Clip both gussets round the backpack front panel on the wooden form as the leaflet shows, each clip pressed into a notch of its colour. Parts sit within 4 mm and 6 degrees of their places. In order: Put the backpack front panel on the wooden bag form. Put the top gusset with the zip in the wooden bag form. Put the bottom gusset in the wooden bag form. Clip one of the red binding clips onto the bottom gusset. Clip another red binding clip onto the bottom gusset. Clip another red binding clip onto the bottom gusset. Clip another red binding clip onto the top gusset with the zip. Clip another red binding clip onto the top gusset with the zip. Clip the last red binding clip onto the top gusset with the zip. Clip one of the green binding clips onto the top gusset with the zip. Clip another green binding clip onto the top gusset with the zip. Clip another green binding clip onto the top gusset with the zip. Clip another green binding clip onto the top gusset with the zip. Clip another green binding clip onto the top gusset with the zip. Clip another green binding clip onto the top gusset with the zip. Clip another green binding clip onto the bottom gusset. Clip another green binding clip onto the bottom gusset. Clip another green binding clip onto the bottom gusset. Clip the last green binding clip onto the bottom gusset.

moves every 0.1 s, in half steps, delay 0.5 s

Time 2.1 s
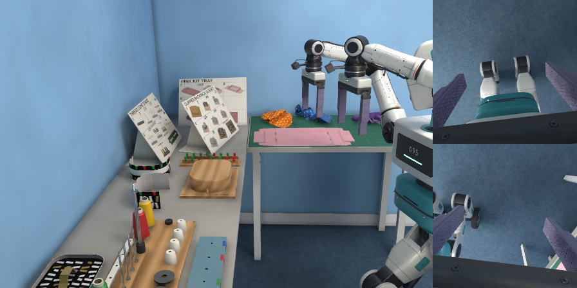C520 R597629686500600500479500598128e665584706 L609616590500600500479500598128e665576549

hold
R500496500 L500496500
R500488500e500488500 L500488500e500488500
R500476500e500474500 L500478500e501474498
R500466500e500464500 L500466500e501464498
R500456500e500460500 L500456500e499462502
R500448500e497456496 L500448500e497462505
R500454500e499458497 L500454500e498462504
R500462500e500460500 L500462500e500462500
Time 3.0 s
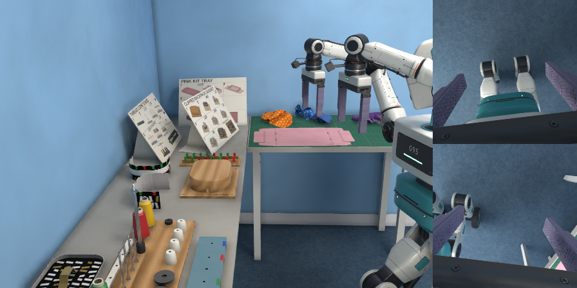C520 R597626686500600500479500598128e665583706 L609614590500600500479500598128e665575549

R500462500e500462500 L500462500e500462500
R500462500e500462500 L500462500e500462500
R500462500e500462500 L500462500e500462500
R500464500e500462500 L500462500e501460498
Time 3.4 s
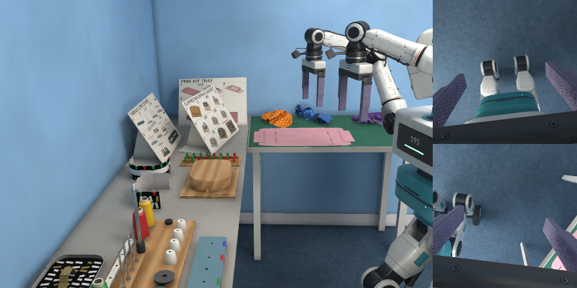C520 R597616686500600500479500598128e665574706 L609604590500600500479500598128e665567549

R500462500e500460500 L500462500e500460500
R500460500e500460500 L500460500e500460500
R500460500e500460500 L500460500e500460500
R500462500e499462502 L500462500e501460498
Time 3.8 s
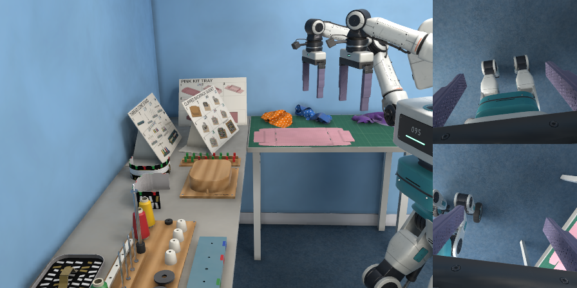C520 R597608686500600500479500598128e665566706 L609595590500600500479500598128e665558549

R500462500e499462502 L500462500e500460500
R500460500e500460500 L500460500e500460500
R500460500e500460500 L500460500e500460500
R500462500e502460501 L500462500e501460498
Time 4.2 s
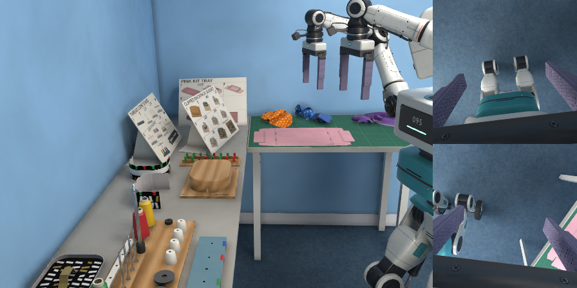C520 R597599686500600500479500598128e665557706 L609586590500600500479500598128e665549549

R500470500e503462504 L500470500e502458496
R500480500e502470505 L500480500e503464495
R500490500 L500490500e502482496
hold
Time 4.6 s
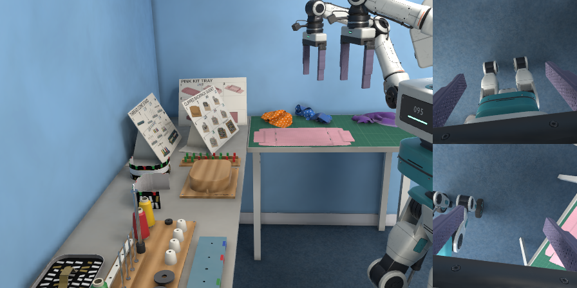C520 R597590686500600500479500598128e665548706 L609577590500600500479500598128e665540549

hold
hold
hold
hold
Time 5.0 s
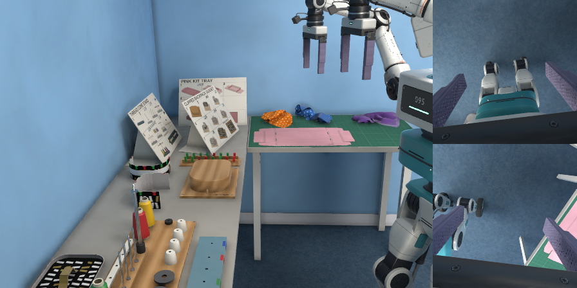C520 R597584686500600500479500598128e665540706 L609571590500600500479500598128e665532549

R500498504
R502498514499502502500
R505498527500504504500
R508500539500506504500e521506512
R510500549500508504500e524508514
R510502558499508506500e529514518
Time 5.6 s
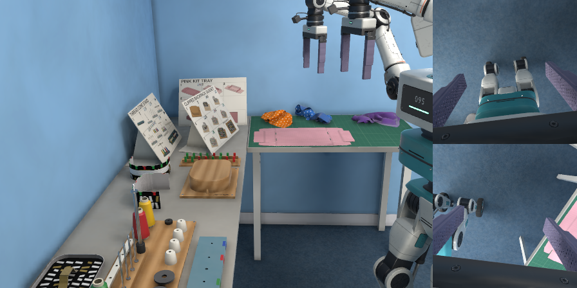C520 R597584686500600500479500598128e665540706 L609571590500600500479500598128e665531548

R514506569499510506500e534518522
R520508576499510506500e536524526
R524514582499510506500e537530529
R526524585499510506500e538536531
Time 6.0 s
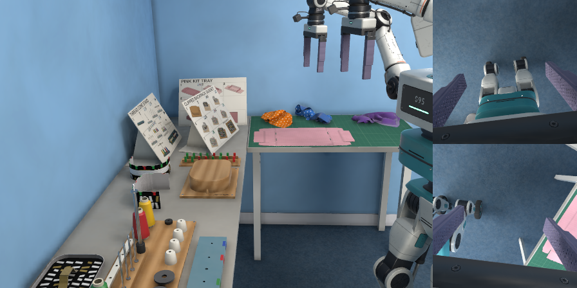C520 R598584691498600500482500598128e668541709 L609571590500600500479500598128e665531548

R531532585498510504500e538540531
R532540583498510504500e537544530
R532550582496508503500
R532560577496506500500
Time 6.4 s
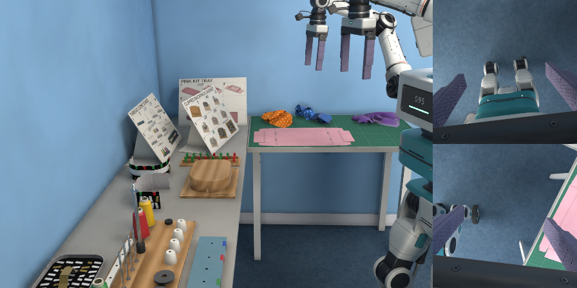C520 R601585706492600499489501599128e676545714 L609571590500600500479500598128e665531548

R529570571496502498500e524558529
R525578560496500498500e518564528
R518582551496498498500e510566527
R512584541497494496500e502564523
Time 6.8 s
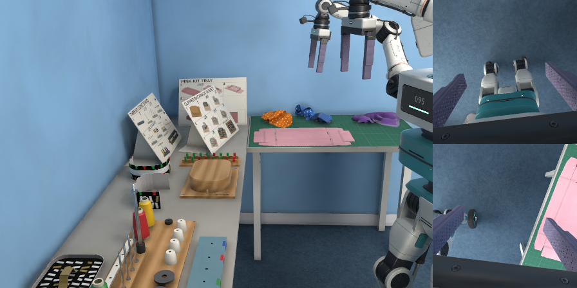C520 R608592725488599497497503600128e685555721 L609571590500600500479500598128e665531548

R506586529498492495500e497564521
R500584520498488495500e489564519
R493580514498486495500e484558515
R488574507500484496500e479554512
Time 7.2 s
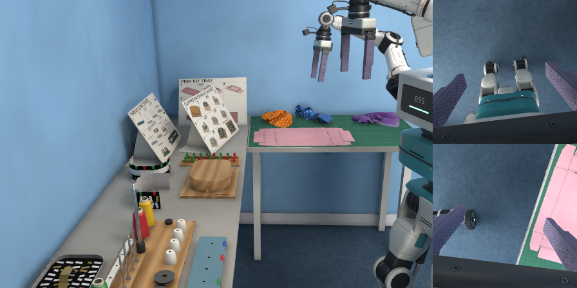C520 R614607740487599492499508600128e690569728 L609571590500600500479500598128e665531548

R482568500502482496500e478550509
R478560496504482495500e470544508
R474552494506482496500e471538506
R472544494506482496500e469530505
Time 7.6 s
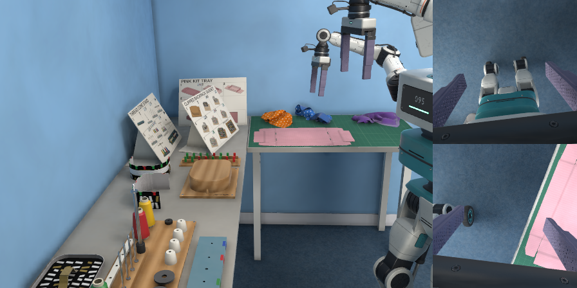C520 R615626747490599489492511599128e690583733 L609571590500600500479500598128e665531548

R472536494505482498500e471524502 Le499498502
R472530494507482499500e473522501 Le499500502
R474522494507484499500e474516499
R476516495507486499500e474512499
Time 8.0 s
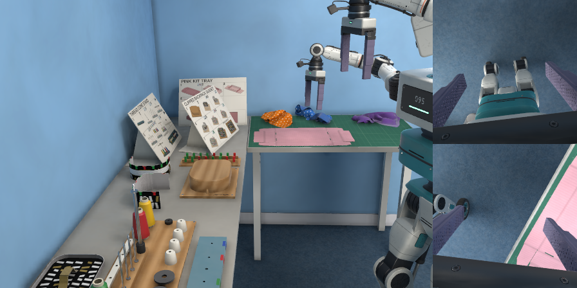C520 R611642748495599488480511597128e684595735 L609571590500600500479500598128e665531548

R478512499507488499500e478508499
R481508498507488499500e481508498
R486506498504490500500e487506499
R489504499504494500500e494502499
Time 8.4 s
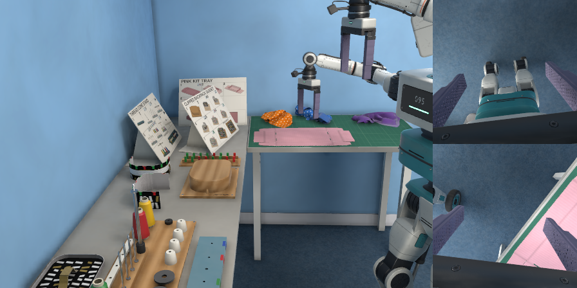C520 R605650747498600493466506594128e678601736 L609571590500600500479500598128e665531549

R494502499e494502499
R496502500502498501500
hold
hold
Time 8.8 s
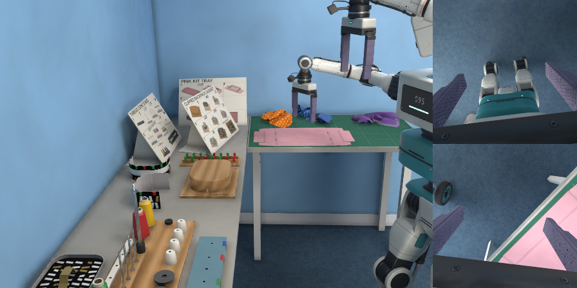C520 R600653746500600498457502590128e672603736 L609571590500600500479500598128e665531549

hold
B501500501
B506500504
B513500508
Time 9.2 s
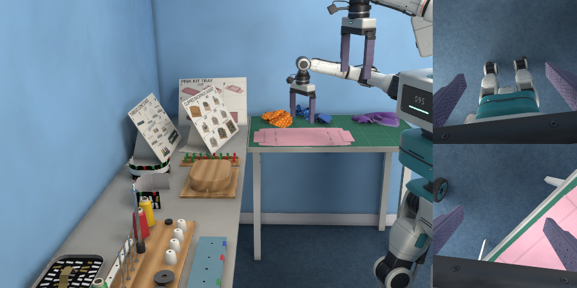C520 R598654746500600500454500589128e671603735 L609571590500600500479500598128e665531549

B521500512
B528500516
R498500499 B535501520
B541501524
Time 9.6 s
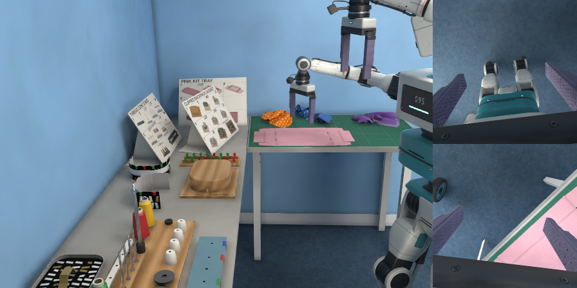C520 R598654745500600500453500588128e671603735 L609571590500600500479500598128e665531548

R497500496 B546501528
B551502531
R498500499 B556502533
B560502536
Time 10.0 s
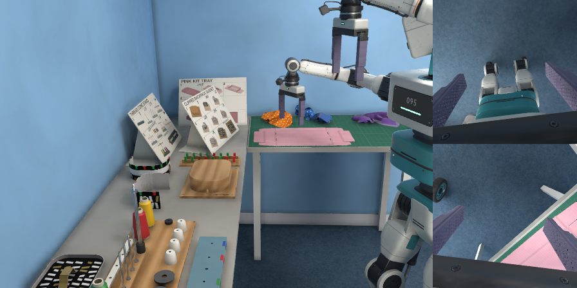C520 R582654739500600500450500586128e658603732 L599571584500600500475500597128e659531545

B563502538
B566502540
B568503541
L499500497 B569503541
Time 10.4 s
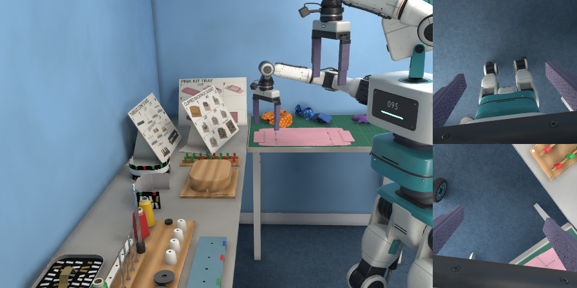C520 R549654722500600500442500581128e627603723 L580571569500600500466500594128e644531537

B570503541
B570502542
B568502541
B566503540
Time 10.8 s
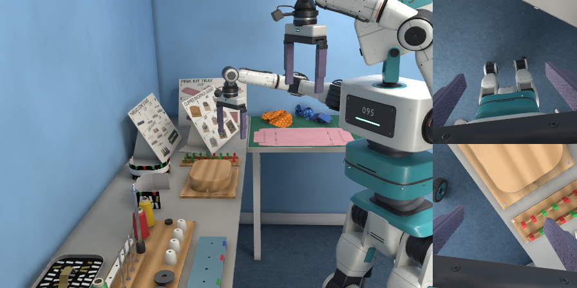C520 R507654695500600500433500574128e586603706 L557571548500600500455500589128e625531523

B564503538
B560502536
B556501534
B552501531
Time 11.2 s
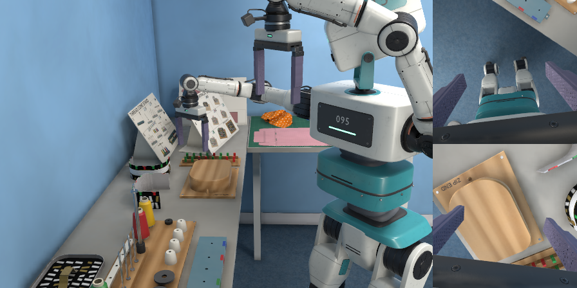C520 R467654660500600500424500564128e543603682 L535571520500600500444500583128e605531505

B547501528
B541501525
B535501521
B528501517
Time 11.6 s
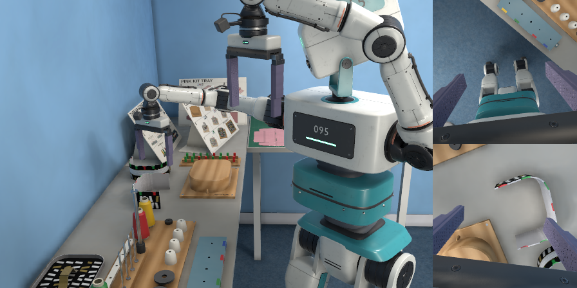C520 R434654625500600500417500555128e507603654 L519571494500600500435500576128e590531487

R503500504 L501500503 B521500513
B514500508
B507500504
B502500506
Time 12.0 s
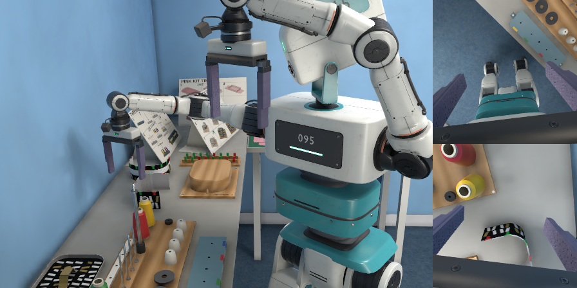C520 R414654597500600500412500548128e482603632 L509571474500600500429500570128e580531472

B500500517
R499498497 B500500533
B500500548
L502500496 B500500559
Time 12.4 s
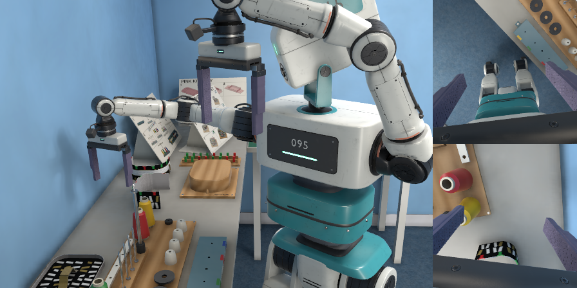C520 R406654586500600500411500545128e471603620 L505571465500600500426500567128e575531465

R501500498 B500500564
B500500565
B500500561
B500500553
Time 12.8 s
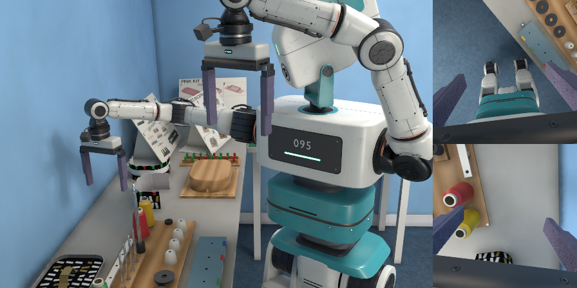C520 R402654573500600500408500538128e466603614 L510571461500600500421500562128e579531465

R499500502 B500500541
B500500525
R498500504 L497500501 B500500509
L496500503
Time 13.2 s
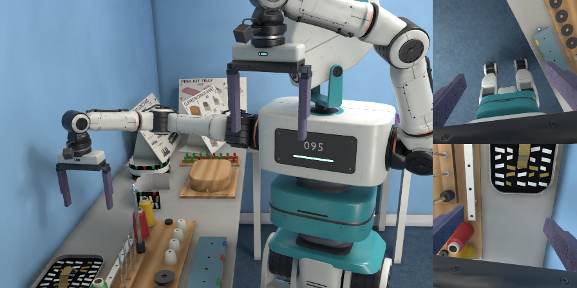C520 R397654538500600500402500519128e452603592 L525571449500600500411500545128e591531467

hold
R500500500
hold
hold
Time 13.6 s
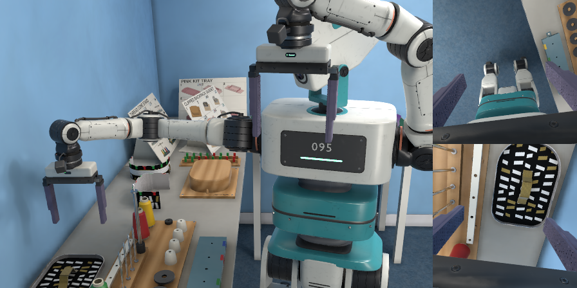C520 R397654519500600500400500508128e445603575 L534571444500600500406500535128e599531470

hold
R492518498500500500460
R484540497500502500460
R471568495500502500460
R461590493500502500460
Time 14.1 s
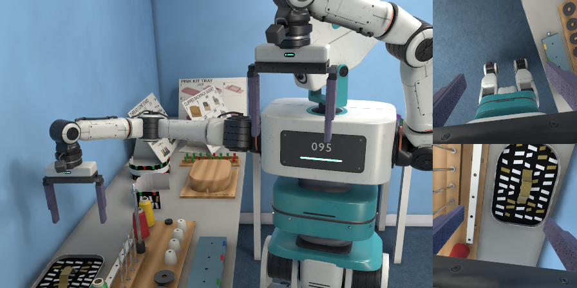C520 R397654520500600500400500509128e445603576 L533571445500600500406500535128e599531470

R457598493500502500460
R459594494499502502465
R468574494499502502500
R478550496499502502500
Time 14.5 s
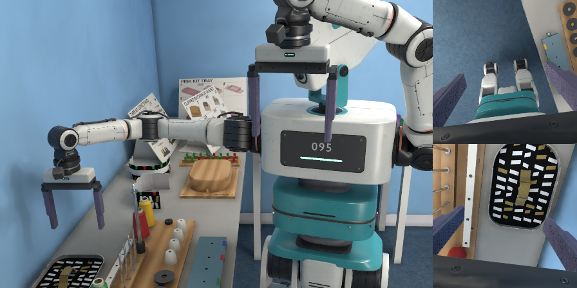C520 R394660519500600500400500509116e445603575 L533571445500600500406500535128e599531470

R487524499
hold
hold
R502502492
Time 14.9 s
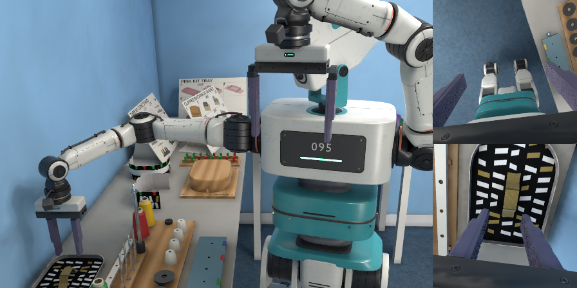C520 R386681518501600501401501511052e441601568 L533571445500600500406500535128e599531470

R503508484500498500500
R503516479500496500500
R500522480500496500500
R501526487
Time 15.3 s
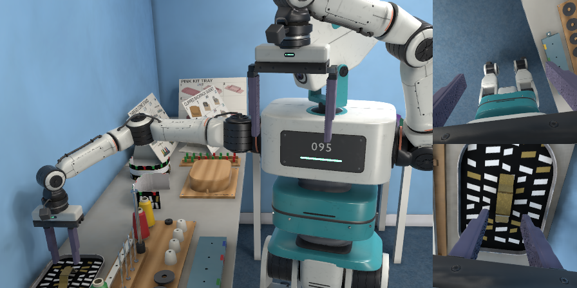C520 R383686518500600500401500512052e440601564 L533571445500600500406500535128e599531470

R500526496
R498520499
R500512500
R500506500
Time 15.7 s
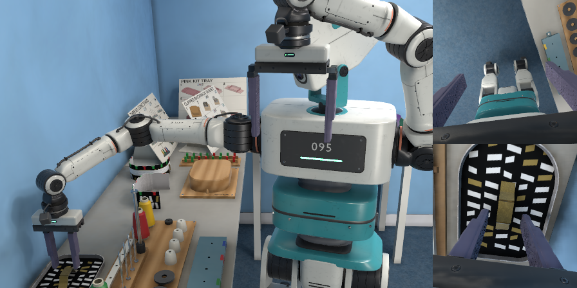C520 R384688514500600500400500510052e439601562 L533571445500600500406500535128e599531470

hold
hold
R500500500500500500460
R500500500500500500460
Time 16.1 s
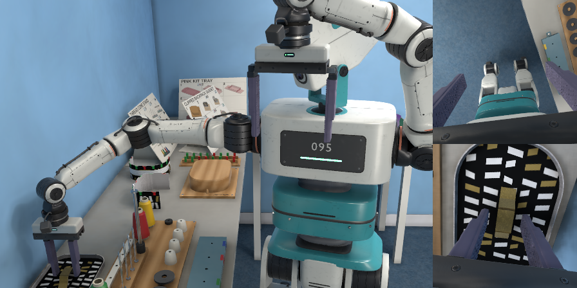C520 R384693513500600500400500509052e438601559 L533571445500600500406500535128e599531470

R500500500500500500460
R500500500500500500460
R500500500500500500476
hold
hold
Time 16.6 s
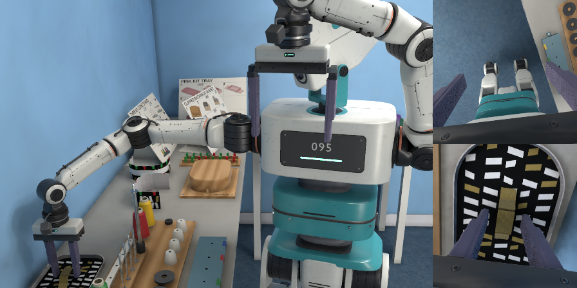C520 R384694513500600500400500509051e438601558 L533571445500600500406500535128e599531470

hold
R500492500
R500482500
R504464497500498500500
R508448493500496500500
R514428484500492500500
R522414477500490500500
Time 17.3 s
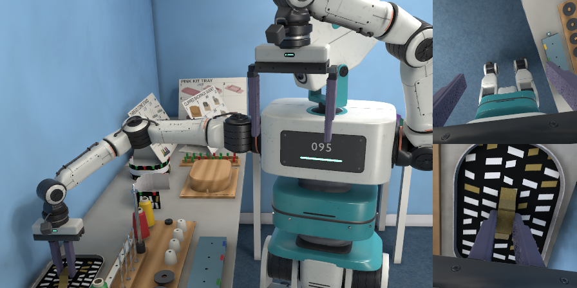C520 R384694513500600500400500509024e438601558 L533571445500600500406500535128e599531470

R530408470500488500500
R537408464501486498500
R541410460501486498500
R545416457501486498500
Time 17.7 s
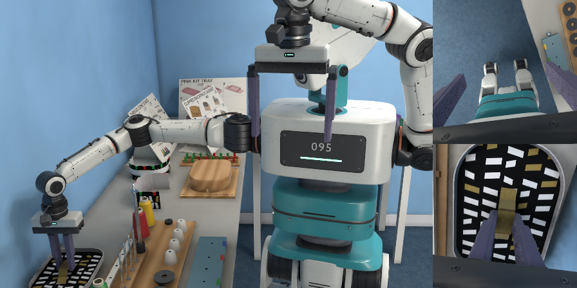C520 R385686512500600500400500508024e439601561 L533571445500600500406500535128e599531470

R554434455501486498500
R567454452501486498500
R579476449501486498500
R591490448501486498500
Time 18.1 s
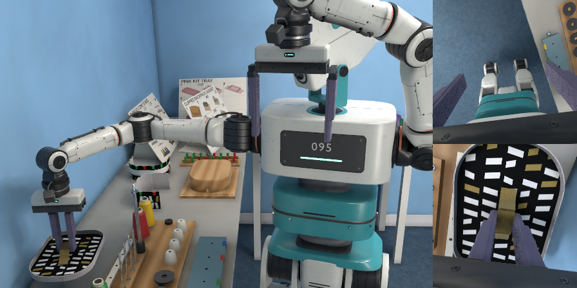C520 R391666506499600500400499499024e440600564 L533571445500600500406500535128e599531470

R598498456499486497500
R602498462499486497500
R603498469499486497500
R606498477499486497500e498490490 Le502500501
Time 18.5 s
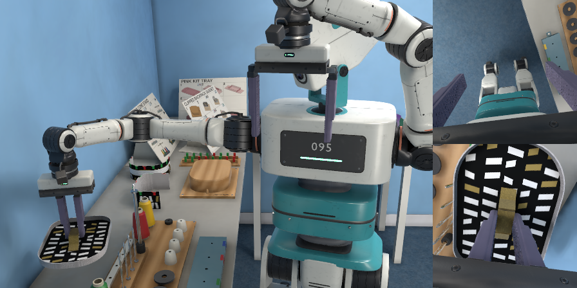C520 R403651496499600500401499488024e439598561 L533571445500600500406500535128e599531470

R608500487499486497500
R608498491499486497500
R606500499501486498500
R598500504501486498500
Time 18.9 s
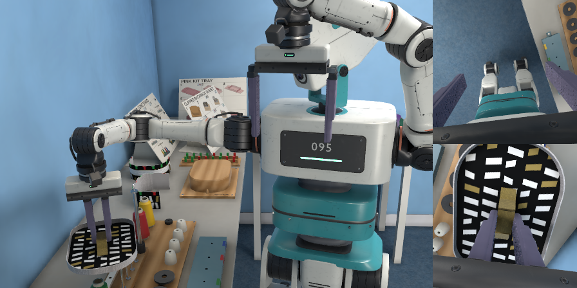C520 R424649486499600500403499477024e438597558 L533571445500600500406500535128e599531470

R573500505501490498500
R547500504
R522500501499498497500
R506500501499498497500
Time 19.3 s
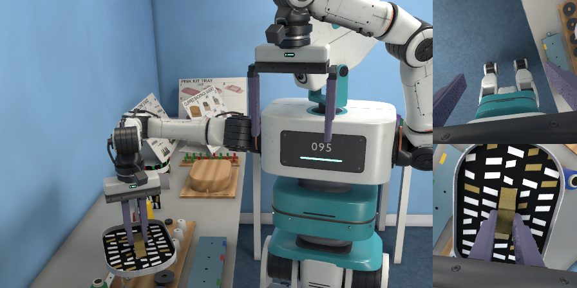C520 R448649482499600500406499467024e437596556 L533571445500600500406500535128e599531470

hold
hold
hold
B495500500
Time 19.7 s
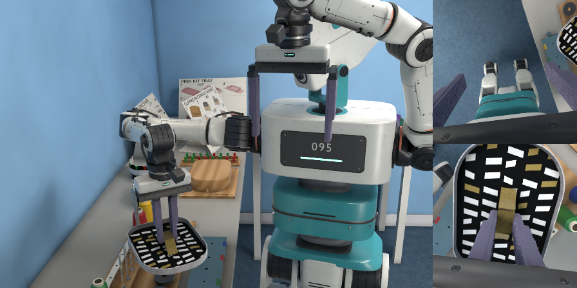C520 R464649483499600500408499460024e437594552 L533571445500600500406500535128e599531470

B488500501
B479500502
B470500502
B462500502
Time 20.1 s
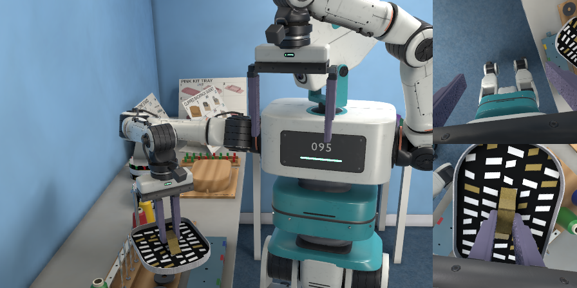C520 R465649483500600500409500459024e437594552 L533571445500600500406500535128e599531470

B455500503
B449500504
B443500504
B439500505
